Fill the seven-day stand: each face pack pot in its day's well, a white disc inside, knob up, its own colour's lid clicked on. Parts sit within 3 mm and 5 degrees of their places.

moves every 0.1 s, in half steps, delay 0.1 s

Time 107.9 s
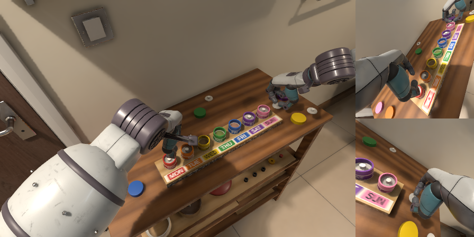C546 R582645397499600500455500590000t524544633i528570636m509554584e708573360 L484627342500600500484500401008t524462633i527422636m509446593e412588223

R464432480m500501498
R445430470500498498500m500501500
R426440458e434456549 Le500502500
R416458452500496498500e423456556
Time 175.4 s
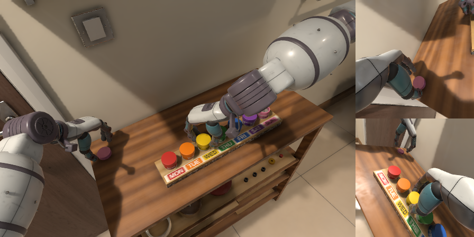C546 R506635352500600500416500555041t520527653i530589655m506588654e630560390 L416641356500600501468501405062t522483654i530401655m505401654e413593219

R500498500 L500528500
Ri500501500m500501500 L500524500
R500498500t500499500m500501500 L500516500t500498500i500502500m500502500
R500492500t500497500i500503500m500503500 L500510500t500494500i500506500m500505500
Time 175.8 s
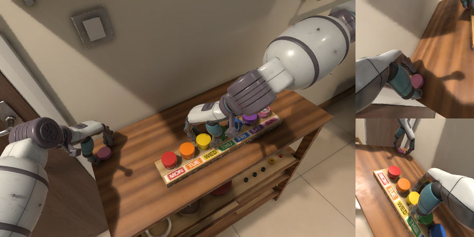C546 R506635352500600500416500555045t520525653i530591655m505589654e630559390 L416646356500600501468501405062t522483654i530401655m505401654e413595219

R502482501t501493500i500507500m500507500 L500506500t500491500i500509500m500508500
R514468505t501491500i500509500m500509500 Lt500489500i500510500m500510500
R530460511t501494500i500505500 Lt500489499m500511500
R555462524 Lt500495500i500503500m500505500
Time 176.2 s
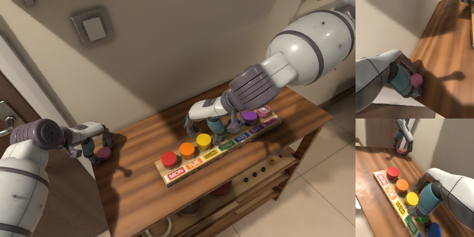C546 R509629353500600501416499555062t521517653i530599655m505598654e634557389 L416646356500600501468501405043t522475654i530410655m505413655e413595219

R580474532e601490484 Lt500500499i500504499m501500500
R593486537e616498478 Lt500493498i500508498m501501499
R596494538e621504473 L502502500t501485497i500512497m500504498
R594498539 L502492500t502479496i500514497m500506498
